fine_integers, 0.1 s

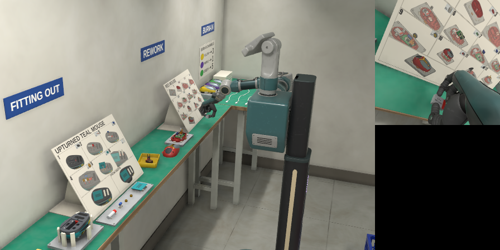R 470 -529 831, 0 0 -100, 97 -24 0, 7, tips 18 31 107, 18 61 108, 7 45 63, -10 43 56, -22 42 51. Base. Camera -220 1731 1656, 32 -88 -35, -94 -34 1
46962,-52928,83052,-24716,-19354,12,725,1846,3078,10669,1825,6127,10834,666,4478,6276,-1002,4304,5554,-2181,4178,5110,0,0,0

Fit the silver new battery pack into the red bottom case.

47252,-51451,84849,-24602,-19614,18,0,1794,3632,10319,1997,5225,10361,664,4474,6248,-1011,4363,5525,-2133,4149,5141,0,0,1
